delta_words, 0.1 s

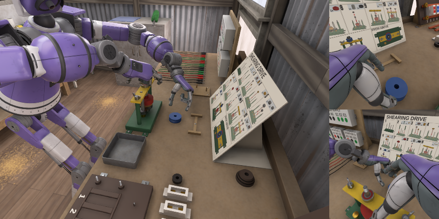R -83 332 668, -4 82 57, 100 0 6, 96, tips 15 -12 123, 24 105 124, 6 106 125, -10 40 66. L 64 472 700, -29 82 -49, -86 -1 50, 43, tips 15 -7 124, 15 -86 125, 7 -44 74, -10 -40 66. Base. Camera 529, 0 58 82, 100 0 0

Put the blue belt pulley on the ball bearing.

R left 7 near 20 tipnear 2 cw 1 close 15t500515501i500485501m500489500r500500500 L open 1t500500500i500500500m500500500r500500499 B500500500
